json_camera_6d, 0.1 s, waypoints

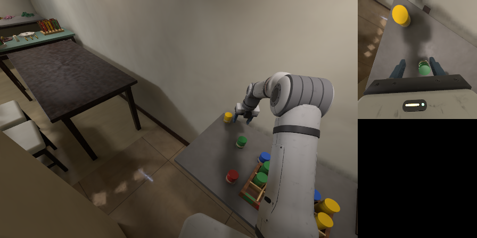R 359 12 881, 1 63 78, 99 12 -10, 64. Base. Camera 773, 0 -71 -71
{"arm": {"position": [0.359, 0.012, 0.881], "rotation": [0.157, -0.767, 0.622, 0.988, 0.119, -0.103], "gripper": 0.064}, "base": [0.000, 0.000, 0.000]}

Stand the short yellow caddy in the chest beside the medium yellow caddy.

{"arm": {"position": [0.346, -0.033, 0.944], "rotation": [0.111, -0.784, 0.610, 0.994, 0.083, -0.073], "gripper": 0.064}, "base": [0.001, 0.000, 0.000]}
